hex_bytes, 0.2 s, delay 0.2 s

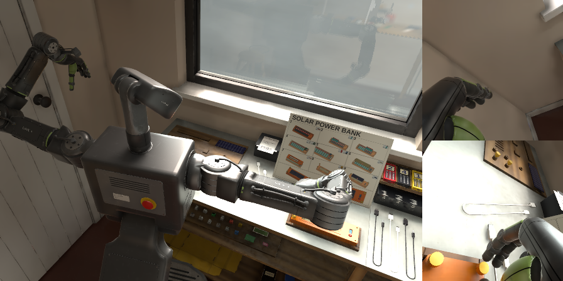R 381 956 823, 0 100 1, -69 -1 72, 20, tips 15 29 124, 24 64 125, 6 65 125, -10 40 66, -21 39 59. L -528 611 1157, 0 100 0, -24 0 -97, 96, tips 15 12 123, 21 -106 124, 4 -106 125, -13 -107 122, -28 -104 102. Base. Camera 1006, 2 62 79, 100 -3 0

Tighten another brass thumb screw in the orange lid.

83E7F38237E3839836E208008008008008008008007EA8018008008008008008008007FC801800800800000800800800800800800800800800800800800800800800800800800
